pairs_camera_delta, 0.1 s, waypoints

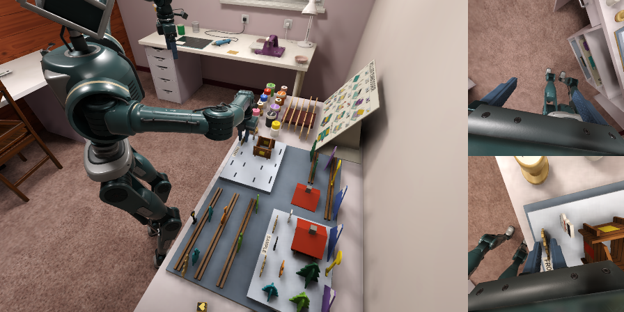R 44 -81 1049, 0 71 71, 93 26 -25, 19. L -282 -477 1038, 0 70 71, 41 65 -64, 110. Base. Camera 1601, 0 -71 -71

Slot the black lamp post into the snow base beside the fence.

R: position x=-1 y=-10 z=-12 rotation rx=+0.6 ry=+0.0 rz=-0.5 | L: position x=+0 y=+0 z=+0 | base forward=+0 left=+0 turn_left=+0.0
